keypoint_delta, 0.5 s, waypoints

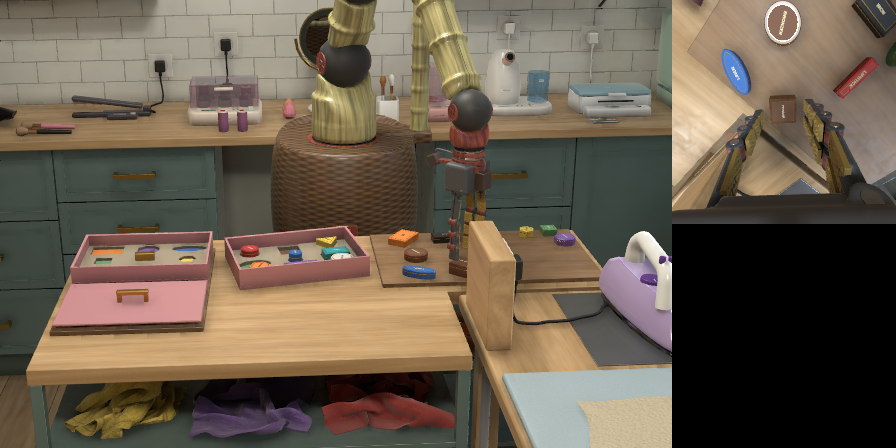R 252 759 1975, -1 100 1, 63 0 77, 57. Camera 829, 0 34 94, 100 1 0

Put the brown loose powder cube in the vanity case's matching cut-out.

R500517498501500500500500501
